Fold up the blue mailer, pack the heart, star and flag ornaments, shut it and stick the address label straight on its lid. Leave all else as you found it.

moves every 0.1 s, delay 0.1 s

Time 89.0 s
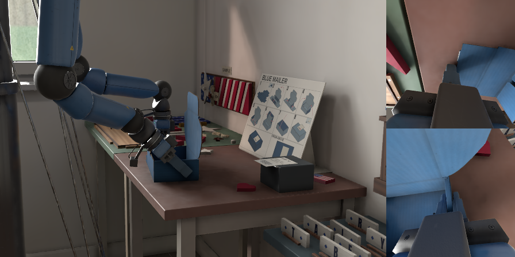C510 R498601618570570510520494402014e421525550 L472606703500600500519500402000e403526671

L501498494
L501495495495500499500
L501492494491500499500
L501490493490500498500
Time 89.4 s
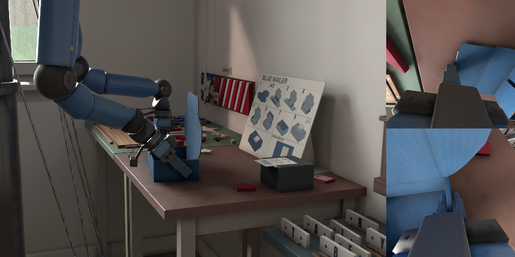C510 R498601618570570510520494402014e420525549 L473605703501600497519497402000e403526670

L501489493490500498500
L502490491490501499500
L502489489491501499500
L502490487493500499500
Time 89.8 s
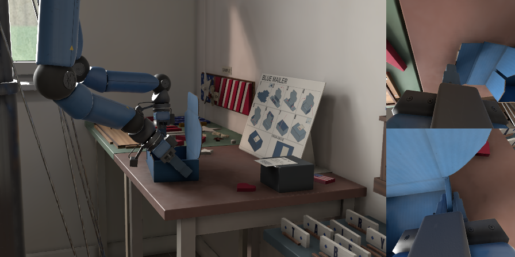C510 R498601617570570510520494402014e420525550 L473599701503599485518485403000e403526671

L502493488
L500499497500500500500
L498506508504500501500
L497514515506500502500
